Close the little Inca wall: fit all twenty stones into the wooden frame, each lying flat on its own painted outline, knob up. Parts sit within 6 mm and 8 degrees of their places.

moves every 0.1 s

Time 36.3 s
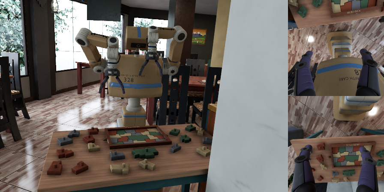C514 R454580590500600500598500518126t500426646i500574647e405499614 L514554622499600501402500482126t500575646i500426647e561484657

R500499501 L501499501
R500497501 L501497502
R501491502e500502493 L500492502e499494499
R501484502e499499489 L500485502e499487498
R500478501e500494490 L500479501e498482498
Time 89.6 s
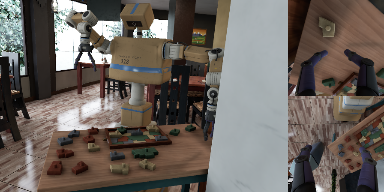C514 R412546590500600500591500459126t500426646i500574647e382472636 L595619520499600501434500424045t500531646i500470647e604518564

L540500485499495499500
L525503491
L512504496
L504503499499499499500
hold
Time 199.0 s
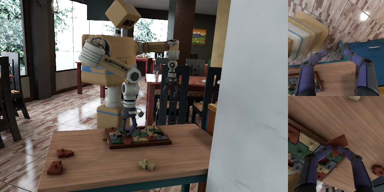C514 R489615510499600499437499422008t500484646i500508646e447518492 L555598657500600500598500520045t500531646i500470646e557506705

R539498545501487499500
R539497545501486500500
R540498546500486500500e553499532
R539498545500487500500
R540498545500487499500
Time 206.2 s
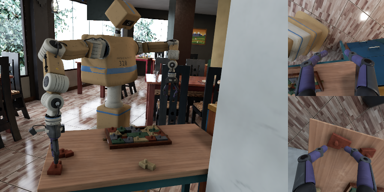C514 R415621454500600500452500588045t500469646i500530647e400518496 L554598657500600500598500520045t500531646i500470646e557506705

hold
R500498501
Rt500504500i500495500
R500500501t500505500
R499502501i500495500
R499505501t500505500i500495500
R499508502t500505500i500495500
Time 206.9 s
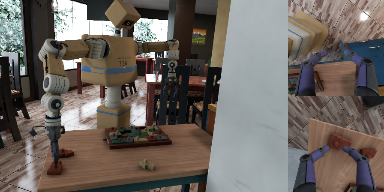C514 R415622454500600501452499588034t500474646i500525647e401518496 L554598657500600500598500520045t500531646i500470646e557506705

R499510502i500495500
R499510501t500505500i500495500
R500509501t500504500i500495500
R500507501t500504500i500495500
R499504501t500504500i500495500
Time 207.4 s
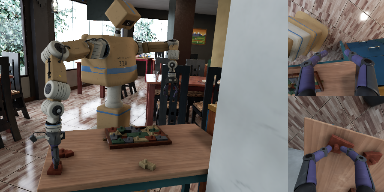C514 R415628454500600501452499588020t500481646i500518647e404520494 L555598657500600500598500520045t500531646i500470646e557506705

R499501501t500504500i500495500
R500499501t500504500i500495500
R500499501t500504500i500495500
Rt500499500i500495500
Rt500503499i500495498
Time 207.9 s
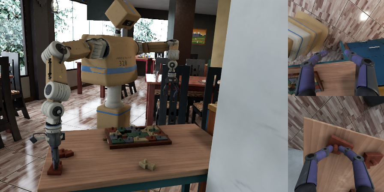C514 R415629454500600500452499588012t500484646i500513647e404520494 L555598658500600500598500520045t500531646i500470646e557506705

Rt500508497i500489495
Rt500514494i500484492
Rt500513494i500482491
R499497502t500513495
R499494502
R500489501
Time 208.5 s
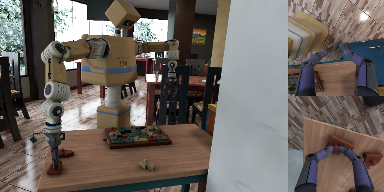C514 R415628454500600500452499588008t500486646i500511646e404520494 L554598657500600500598500520045t500531646i500470646e557506705

R503480503500501499500
R505471507500502500500
R514471516500506500500
R525476526500510500500
R534485536500514500500
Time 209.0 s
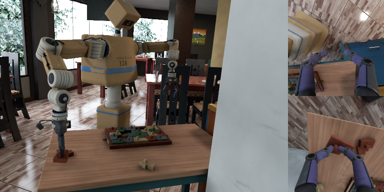C514 R422616461500600500460500592008t500486646i500511646e395516498 L554598658500600500598500520045t500531646i500470646e557506705

R539494542500516500500
R542498546501517500500
R541498547501517500500
R539498548501517499500
R538498548501517499500
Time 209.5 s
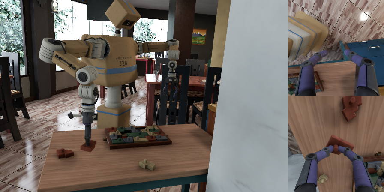C514 R443615482499600499487501599008t500486646i500511646e401517496 L555598657500600500598500520045t500531646i500470646e557506705

R537498549501518500500
R536498550501518500500
R536499550501517499500e547505491
R534499551501517499500e555504495
R533497551500518500500
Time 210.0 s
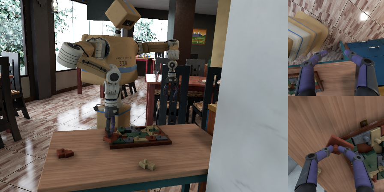C514 R466615511500600499522501598008t500486646i500511646e424520490 L555598657500600500598500520045t500531646i500470646e557506705

R532498552501518500500
R532498553501518500500e567506512
R530498555501518500500e571502521
R530497556501518500500e571496529
R529498555500518500500e567495536
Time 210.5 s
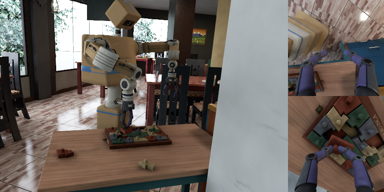C514 R484615539500600500553500585008t500486646i500511646e462522498 L555599658500600500598500520045t500531646i500470646e557506705

R527498555500518499500e560498544
R525498555501517499500e551494546
R522501550501515500500e540499543
R517504542501513500500e528507538
R511507528501509499500
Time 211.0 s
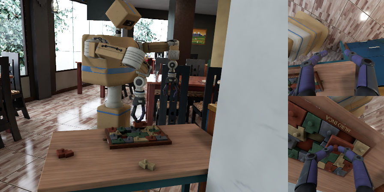C514 R498617566499600500576501566008t500486646i500511646e489522521 L555599658500600500598500520045t500531646i500470646e557506705

R505507514500504499500
R501504505
hold
R499499500501500499500
hold
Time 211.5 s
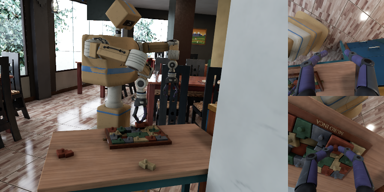C514 R500619570500600500578500563008t500486646i500511646e491525525 L555599658500600500598500520045t500531646i500470646e557506705

hold
R499498499500500500500
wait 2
R499500499499499500500
R499502499499498500500
R499504499499498500500
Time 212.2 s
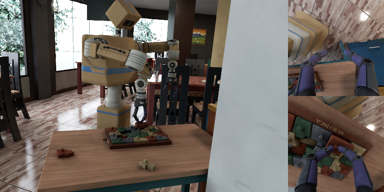C514 R500620570500600499577501563008t500486646i500511646e491525525 L555599658500600500598500520045t500531646i500470646e557506705

R499506499
R499510499500499500500
R499511500
R499510501
R498507501
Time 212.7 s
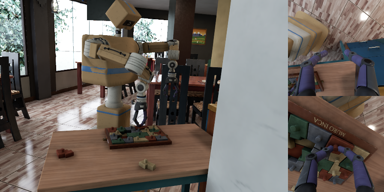C514 R500626570499600499576501565008t500486646i500511646e491529526 L555599658500600500598500520045t500531646i500470646e557506705

R499503500
R499501500
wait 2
Rt500507497i500490496
R498498499t500501500i500499500
R498494499t500498500i500502500
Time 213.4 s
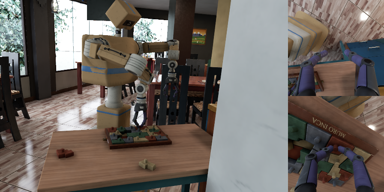C514 R500627570500600499576501565009t500486646i500512646e491530526 L555599658500600500598500520045t500531646i500470646e557506705

R499489499t500496500i500504500
R500481496500497500500t500491499i500510499
R501477489500493500500t500484500i500517500
R502483473500485500500t500487500
R503491457500475500500e480481468
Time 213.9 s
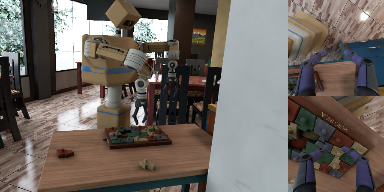C514 R501619566500600499570501571034t500473646i500524646e488523520 L555599658500600500598500520045t500531646i500470646e557506705

R505497445500468500500t500498500
R506498438500464500500
R506499435500461500500
R507499435500461500500
R507499435500461500500
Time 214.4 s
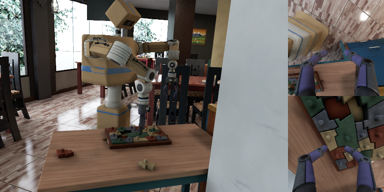C514 R503618534500600500514500599045t500469646i500530647e471516503 L555599658500600500598500520045t500531646i500470646e557506705

R506498436500461500500
R506498437499461500500e484500491
R507498437499461500500e490505495
R506499437499461500500e498507499
R507499438499462499500e506508503
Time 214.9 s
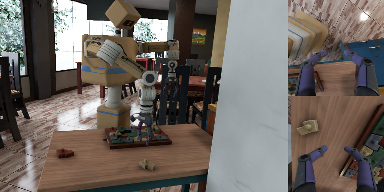C514 R507618495500600501439499579045t500469646i500530647e462516498 L555598658500600500598500520045t500531646i500470646e557506705

R506499444499465499500e512514507
R505500454499471500500e519519513
R503503471499480500500e519518514
R501506486499489500500
R500503496
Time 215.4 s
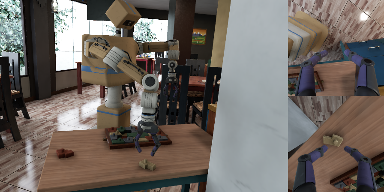C514 R508620473500600501410499544045t500469646i500530647e469523502 L555598657500600500598500520045t500531646i500470646e557506705

hold
R499499502
R499499502499500500500
hold
hold
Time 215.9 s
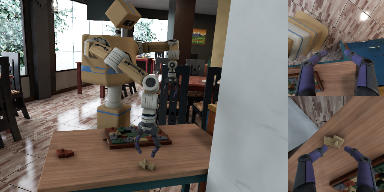C514 R509621473500600500410500544045t500469646i500530647e470524503 L555599658500600500598500520045t500531646i500470646e557506705

hold
R498498501
R497498501
hold
R497498502
hold
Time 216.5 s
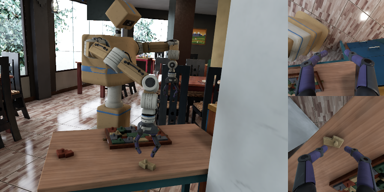C514 R508620472500600500410500544045t500469646i500530647e469523502 L555599658500600500598500520045t500531646i500470646e557506705

hold
hold
R499500501t500505500i500495500
R499503501
R499506502t500505500i500495500
R499508502t500505500i500495500
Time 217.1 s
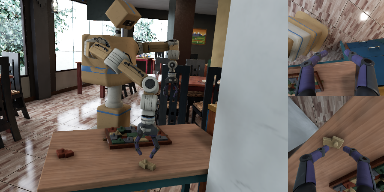C514 R508622472500600500410500544037t500473646i500527646e470525503 L555598658500600500598500520045t500531646i500470646e557506705

R499509501t500505500i500495500
R499510501t500505500i500495500
R499508502t500505500i500495500
R498507502t500504500i500495500
R498503501t500504500i500495500
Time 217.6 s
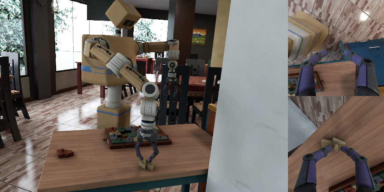C514 R508628472500600500410500544023t500480646i500520646e472530506 L555599658500600500598500520045t500531646i500470646e557506705

R498501501t500504500i500495500
Rt500504500i500495500
Rt500504500i500495500
R499498502t500505500i500495500
Rt500501500i500499500
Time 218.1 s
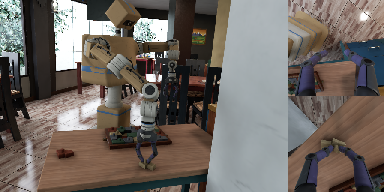C514 R509629472500600500410500544011t500486646i500514647e472531506 L555598658500600500598500520045t500531646i500470646e557506705

Rt500504498i500492497
Rt500509495i500485493
Rt500513494i500481491
R498497502
R498493502i500482492
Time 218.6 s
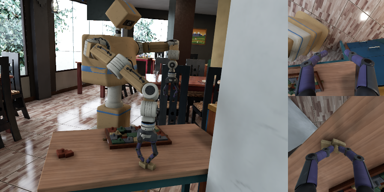C514 R509629472500600500410500544008t500487645i500512646e472531506 L555599658500600500598500520045t500531646i500470646e557506705

R498489502
R497480504500502500500
R496472509500505500500
R491472521500514500500
R487476533500524500500
